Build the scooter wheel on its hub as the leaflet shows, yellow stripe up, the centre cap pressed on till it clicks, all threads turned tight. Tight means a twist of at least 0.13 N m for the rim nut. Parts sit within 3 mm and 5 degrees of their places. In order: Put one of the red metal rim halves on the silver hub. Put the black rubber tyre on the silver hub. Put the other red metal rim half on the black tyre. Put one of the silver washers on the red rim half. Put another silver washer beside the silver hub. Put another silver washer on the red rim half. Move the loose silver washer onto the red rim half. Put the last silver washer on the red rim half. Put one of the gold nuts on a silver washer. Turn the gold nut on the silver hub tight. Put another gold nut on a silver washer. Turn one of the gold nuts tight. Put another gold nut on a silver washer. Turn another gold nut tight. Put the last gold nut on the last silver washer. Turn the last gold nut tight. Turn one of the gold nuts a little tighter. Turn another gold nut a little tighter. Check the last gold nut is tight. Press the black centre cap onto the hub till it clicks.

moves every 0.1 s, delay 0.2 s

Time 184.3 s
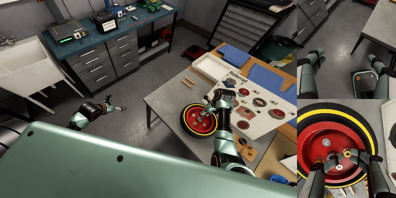C559 R597677324500600500588500548016t500483646i512516646m488516646e577627248 L448664335524579556592500461107t500563645i512439647m488438647e394612234

R501500498500445501500
R502500499500445501500
R502499499500445500500
R501499499500444500500
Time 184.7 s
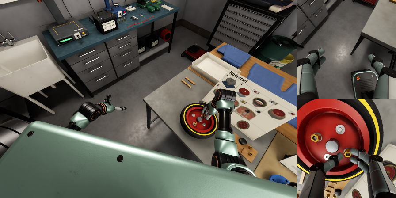C559 R597677324500600500523500597016t500483646i512516646m488516646e578627247 L448664335524579556592500461107t500563645i512439647m488438647e394612234

R501499499500445500500
R501499500500446500500
R501499500500445500500
R501499500500444500500
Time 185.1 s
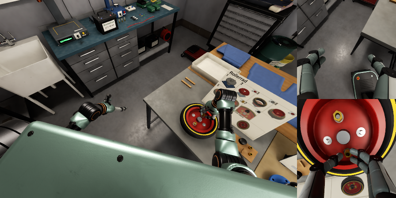C559 R598677324500600500435500576016t500483646i512516646m488516646e578626248 L448664335524579556592500461107t500563645i512439647m488438647e394612234

R501499501500444500500
R501501501500444500500
R500503500500445500500
R499505500500445500500
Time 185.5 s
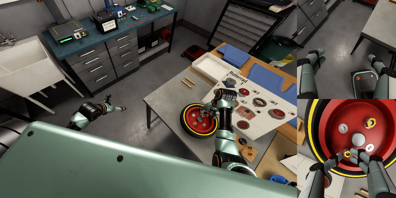C559 R598677325500600500401500512016t500483646i512516646m488516646e578626248 L448664335524579556592500461107t500563645i512439647m488438647e394612234

R499506500500448500500
R500504500500467500500
R500501499500487500500
hold
